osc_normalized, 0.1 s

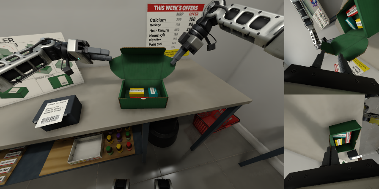R 567 -148 177, 0 53 -85, -100 -1 0, 2. L 524 145 220, 8 -99 -13, 70 15 -70, 43. Base. Head 0 42. Camera 124 0 363, 74 0 -67, 0 -100 0

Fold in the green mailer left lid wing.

[0.000, 0.000, 0.000, 0.000, 0.000, 0.000, 0.99, 0.034, 0.042, 0.002, 0.144, -0.156, -0.088, 0.30, 0.000, 0.000, 0.000, 0.000, 0.000]
